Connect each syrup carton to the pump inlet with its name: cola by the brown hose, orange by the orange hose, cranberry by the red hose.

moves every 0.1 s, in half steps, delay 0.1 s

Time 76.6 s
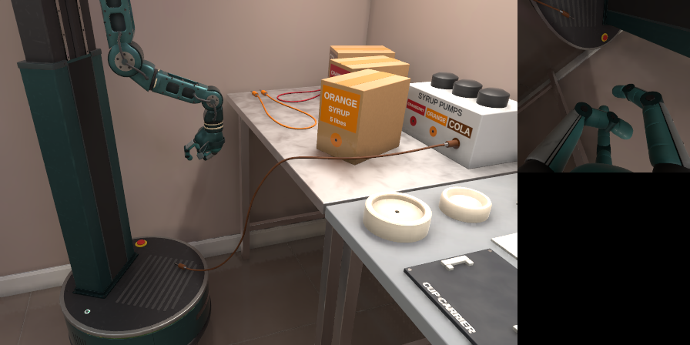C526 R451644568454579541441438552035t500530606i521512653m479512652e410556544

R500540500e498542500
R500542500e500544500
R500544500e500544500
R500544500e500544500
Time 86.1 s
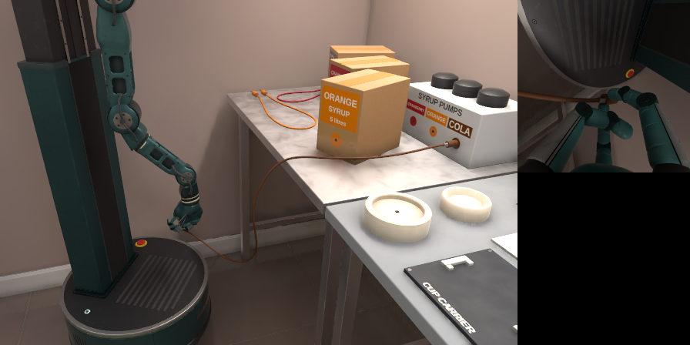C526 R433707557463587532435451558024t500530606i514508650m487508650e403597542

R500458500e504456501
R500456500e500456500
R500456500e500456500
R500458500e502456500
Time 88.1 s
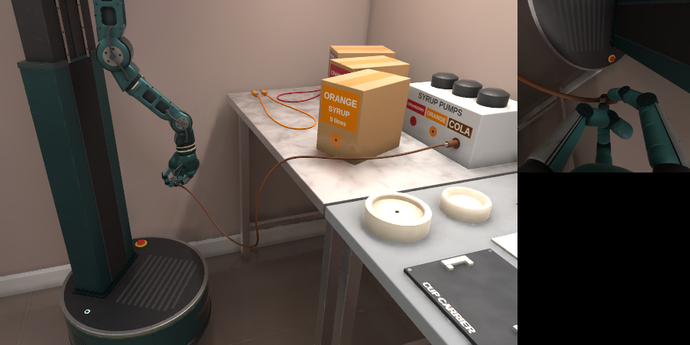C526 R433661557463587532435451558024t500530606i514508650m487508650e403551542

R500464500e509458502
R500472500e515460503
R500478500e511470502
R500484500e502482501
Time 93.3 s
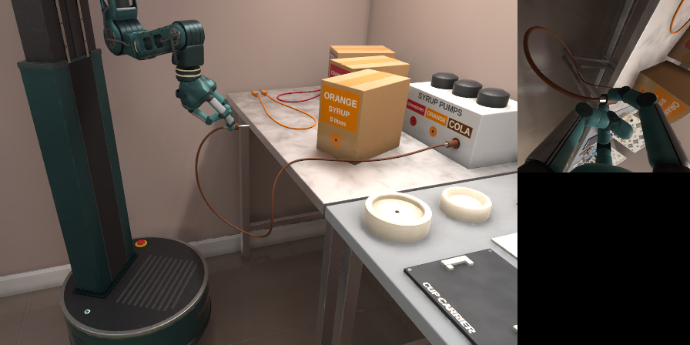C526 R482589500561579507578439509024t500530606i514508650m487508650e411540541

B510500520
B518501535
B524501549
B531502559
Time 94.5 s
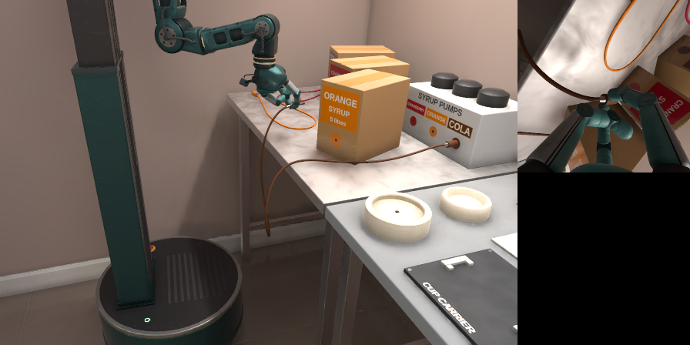C526 R527589547552579533567439543024t500530606i514508650m487508650e445540552

B518501536
R497498497 B511501520
hold
hold
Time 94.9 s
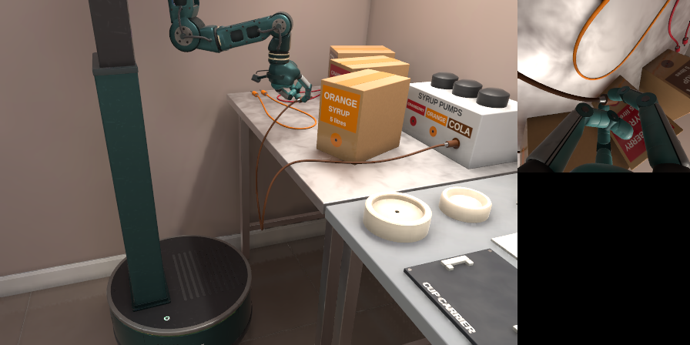C526 R534589560548579538562439550024t500530606i514508650m487508650e452540557

R497498497
hold
hold
hold
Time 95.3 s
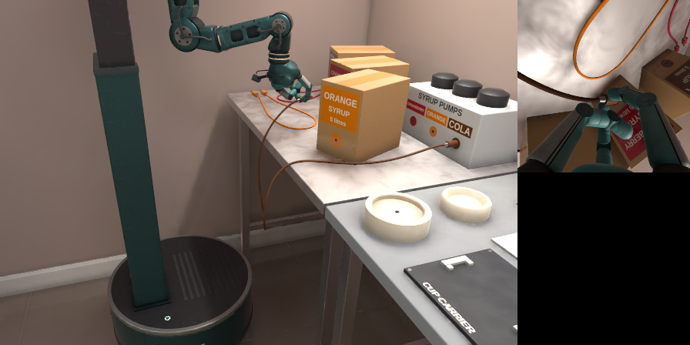C526 R534589560548579538562439549024t500530606i514508650m487508650e453540557

hold
hold
hold
B500500500
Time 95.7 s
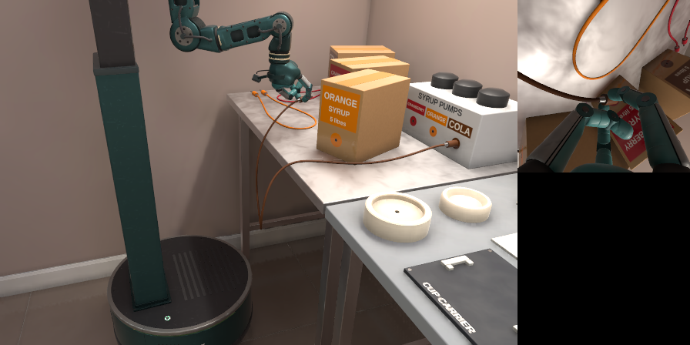C526 R534589560548579538562439550024t500530606i514508650m487508650e453540557

hold
hold
hold
hold
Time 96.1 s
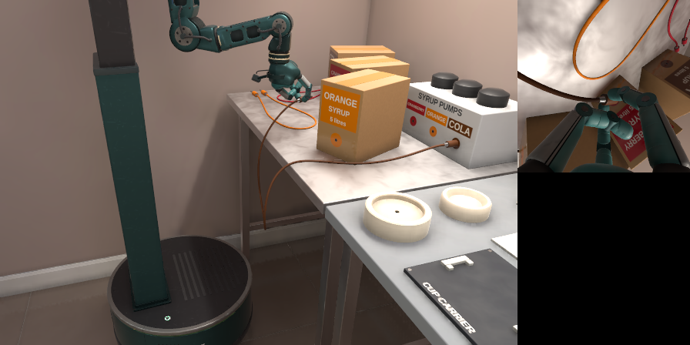C526 R534589560548579538562439550024t500530606i514508650m487508650e453540557

hold
hold
R501500504
R506498527500506500500
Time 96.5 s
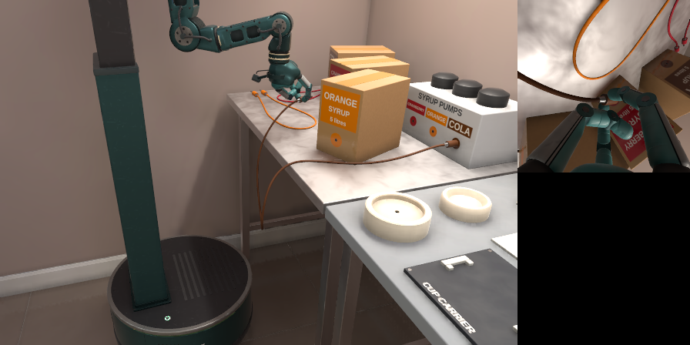C526 R534589560548579538562439550024t500530606i514508650m487508650e453540557

R513494556500514500500
R520492584500520500500
R523492595500522500500
R523492604500524502500
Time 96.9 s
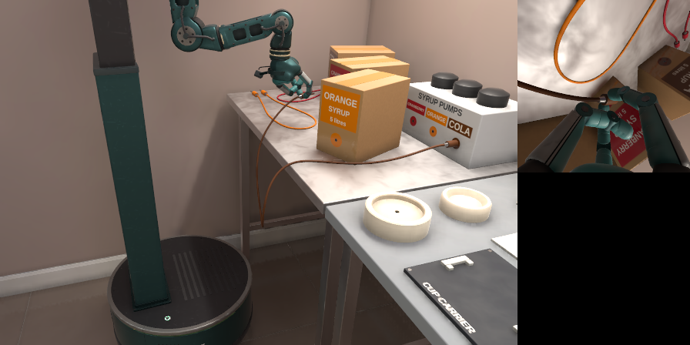C526 R536588570551579534566439544024t500530606i514508650m487508650e453540557

R521490604502524501500
R519492605502524500500
R517492605502526500500
R517486605502526500500
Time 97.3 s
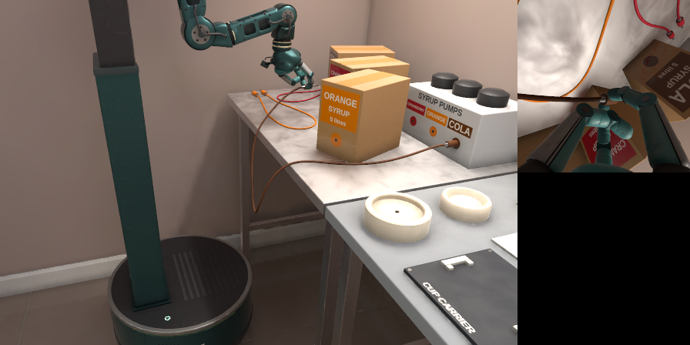C526 R541586591556579524573439532024t500530606i514508650m487508650e460539561

R516484603500524500500
R517490605500526500500
R516504601500526502500
R514534585500526502500
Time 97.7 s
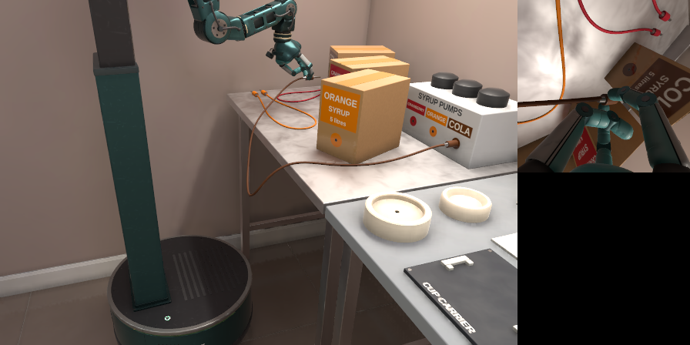C526 R544584613560579513577439518024t500530606i514508650m487508650e470536571

R514562567502524500500
R518572541502516500500
R523562519502508500500
R517536504
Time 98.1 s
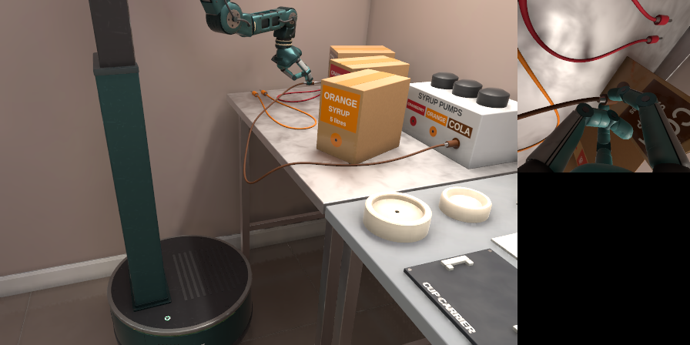C526 R547595627561579503579439505024t500530606i514508650m487508650e477531582

R508514498
hold
hold
hold
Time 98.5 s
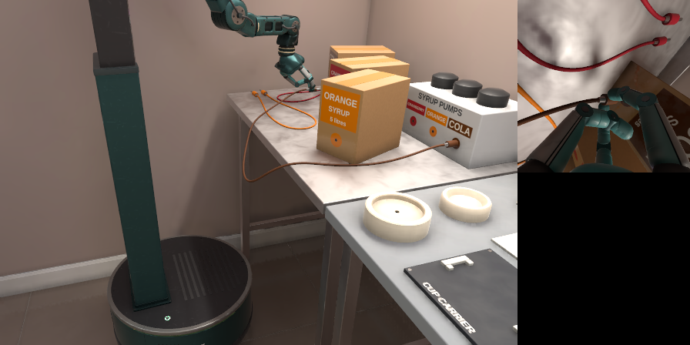C526 R550599628561579503579439504024t500530606i514508650m487508650e480530584

R516504498500504502500
R533506498500506502500
R535504500502506501500
R529502501
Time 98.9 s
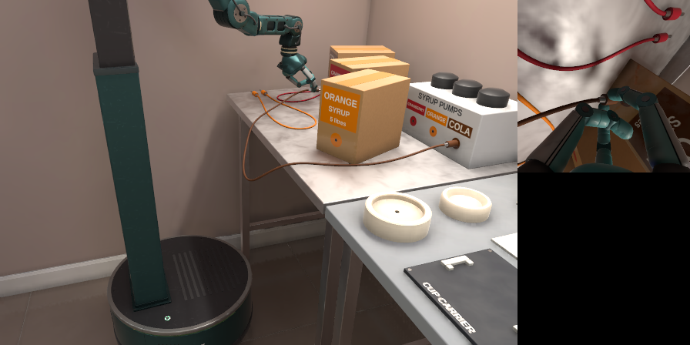C526 R553600628561580501580439502024t500530606i514508650m487508650e483528586

R529500501500500500500
R531498501
R522500499
R515498501
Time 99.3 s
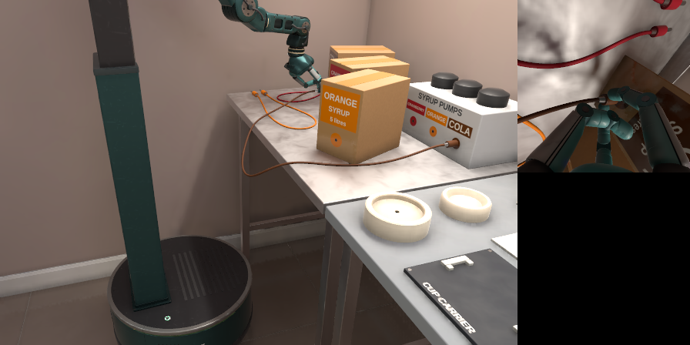C526 R558601628560580501580440501024t500530606i514508650m487508649e489524588

hold
hold
hold
hold
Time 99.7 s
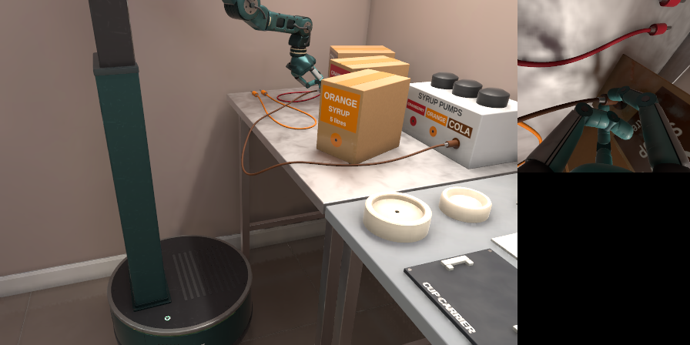C526 R560600628560580501580440501024t500530606i514508650m487508649e490523589

hold
R516500500
R531500501
R537498501
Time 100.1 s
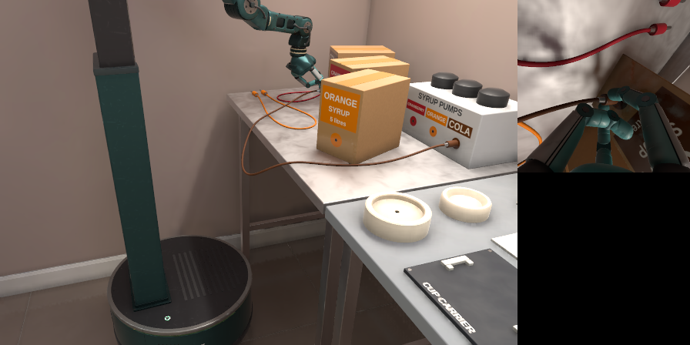C526 R560601628560580501580440501024t500530606i514508650m487508649e491522589

R542498502
R540498503
R535498500
R518498498
